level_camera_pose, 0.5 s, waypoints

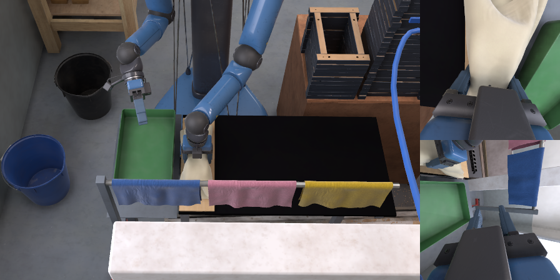R -201 1308 890, 23 42 -88, 11 -91 -41, 40. L -26 1509 862, 0 100 -1, -100 0 0, 74. Base. Camera 1542, 1 85 53, 100 -1 0
R450827472523542412511409459040 L493877465500600499400500500074 B500500500

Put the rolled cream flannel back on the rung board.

L494878465501600500400501500068
